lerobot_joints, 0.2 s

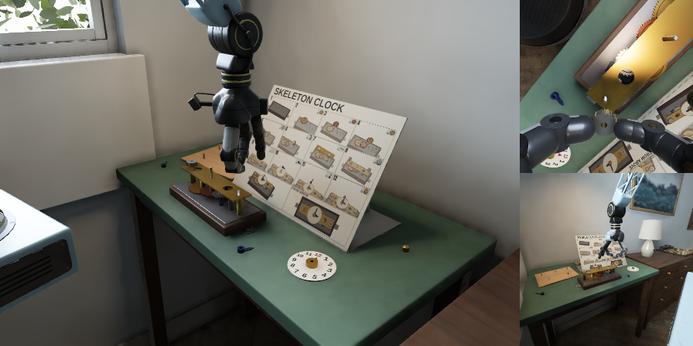R joints 7 16 -8 123 3 41 -41, 557 -130 148, -1 -1 -100, 91 41 -1, 17, tips 0 -23 158, 30 94 176, 0 17 160, -30 95 176. Torso joints 459. Base. Camera -81 -659 494, 74 54 -40, 59 -80 0
{"j1.pos": 7.3, "j2.pos": 16.4, "j3.pos": -8.1, "j4.pos": 123.1, "j5.pos": 2.6, "j6.pos": 40.8, "j7.pos": -41.2, "grip.pos": 11, "thumb_x.pos": 0.0, "thumb_y.pos": -23.3, "thumb_z.pos": 158.3, "index_x.pos": 30.3, "index_y.pos": 94.5, "index_z.pos": 176.2, "middle_x.pos": 0.0, "middle_y.pos": 17.3, "middle_z.pos": 159.5, "ring_x.pos": -30.3, "ring_y.pos": 94.8, "ring_z.pos": 176.0, "t1.pos": 459.2, "forward.pos": 0.0, "left.pos": 0.0, "turn_left.pos": 0.0}

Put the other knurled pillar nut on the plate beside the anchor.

{"j1.pos": 7.7, "j2.pos": 16.4, "j3.pos": -7.6, "j4.pos": 123.1, "j5.pos": 3.6, "j6.pos": 40.8, "j7.pos": -42.1, "grip.pos": 2, "thumb_x.pos": 0.0, "thumb_y.pos": -15.3, "thumb_z.pos": 154.0, "index_x.pos": 30.3, "index_y.pos": 94.2, "index_z.pos": 176.3, "middle_x.pos": 0.0, "middle_y.pos": 6.2, "middle_z.pos": 153.9, "ring_x.pos": -30.3, "ring_y.pos": 95.1, "ring_z.pos": 175.9, "t1.pos": 459.2, "forward.pos": 0.2, "left.pos": 0.0, "turn_left.pos": 0.0}
